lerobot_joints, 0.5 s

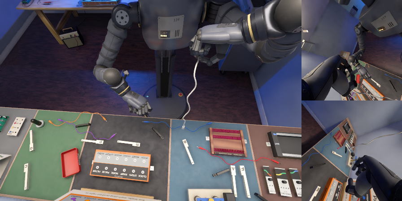R joints 25 34 -13 124 58 -83 -43, 505 -170 289, 47 -4 -88, 24 97 9, 15, tips 17 26 107, 17 68 108, 6 44 74, -10 40 66, -21 39 60. L joints 93 20 -41 77 120 -101 -59, 473 37 603, 16 -35 -92, 63 76 -17, 0, tips 19 -35 107, 19 -55 107, 7 -45 62, -10 -43 56, -22 -42 51. Torso joints 845. Base. Camera 775 -88 944, -46 -4 -88, 3 100 -6
{"right_j1.pos": 25.0, "right_j2.pos": 34.1, "right_j3.pos": -13.3, "right_j4.pos": 124.3, "right_j5.pos": 57.6, "right_j6.pos": -82.6, "right_j7.pos": -43.1, "right_grip.pos": 15, "right_thumb_x.pos": 16.9, "right_thumb_y.pos": 26.2, "right_thumb_z.pos": 106.5, "right_index_x.pos": 17.4, "right_index_y.pos": 68.2, "right_index_z.pos": 108.1, "right_middle_x.pos": 6.0, "right_middle_y.pos": 43.7, "right_middle_z.pos": 74.3, "right_ring_x.pos": -10.1, "right_ring_y.pos": 40.1, "right_ring_z.pos": 66.4, "right_little_x.pos": -21.4, "right_little_y.pos": 39.1, "right_little_z.pos": 60.0, "left_j1.pos": 93.3, "left_j2.pos": 20.4, "left_j3.pos": -40.7, "left_j4.pos": 77.4, "left_j5.pos": 120.1, "left_j6.pos": -101.4, "left_j7.pos": -58.9, "left_grip.pos": 0, "left_thumb_x.pos": 19.3, "left_thumb_y.pos": -35.4, "left_thumb_z.pos": 106.6, "left_index_x.pos": 18.8, "left_index_y.pos": -55.0, "left_index_z.pos": 106.7, "left_middle_x.pos": 6.6, "left_middle_y.pos": -44.9, "left_middle_z.pos": 62.4, "left_ring_x.pos": -10.0, "left_ring_y.pos": -43.0, "left_ring_z.pos": 55.7, "left_little_x.pos": -21.7, "left_little_y.pos": -41.5, "left_little_z.pos": 50.8, "t1.pos": 845.1, "forward.pos": 0.0, "left.pos": 0.0, "turn_left.pos": 0.0}

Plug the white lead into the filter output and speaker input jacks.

{"right_j1.pos": 25.0, "right_j2.pos": 34.1, "right_j3.pos": -13.3, "right_j4.pos": 124.3, "right_j5.pos": 57.7, "right_j6.pos": -82.6, "right_j7.pos": -43.2, "right_grip.pos": 16, "right_thumb_x.pos": 16.8, "right_thumb_y.pos": 26.1, "right_thumb_z.pos": 106.5, "right_index_x.pos": 17.4, "right_index_y.pos": 67.7, "right_index_z.pos": 108.3, "right_middle_x.pos": 6.0, "right_middle_y.pos": 43.8, "right_middle_z.pos": 73.7, "right_ring_x.pos": -10.1, "right_ring_y.pos": 40.1, "right_ring_z.pos": 66.4, "right_little_x.pos": -20.9, "right_little_y.pos": 39.1, "right_little_z.pos": 60.4, "left_j1.pos": 93.5, "left_j2.pos": 20.0, "left_j3.pos": -40.8, "left_j4.pos": 77.3, "left_j5.pos": 119.9, "left_j6.pos": -101.3, "left_j7.pos": -59.0, "left_grip.pos": 0, "left_thumb_x.pos": 19.0, "left_thumb_y.pos": -48.5, "left_thumb_z.pos": 100.5, "left_index_x.pos": 22.1, "left_index_y.pos": -42.4, "left_index_z.pos": 98.2, "left_middle_x.pos": 6.6, "left_middle_y.pos": -45.0, "left_middle_z.pos": 62.3, "left_ring_x.pos": -10.2, "left_ring_y.pos": -42.4, "left_ring_z.pos": 56.2, "left_little_x.pos": -21.3, "left_little_y.pos": -41.5, "left_little_z.pos": 50.8, "t1.pos": 845.2, "forward.pos": -0.1, "left.pos": 0.0, "turn_left.pos": 0.0}
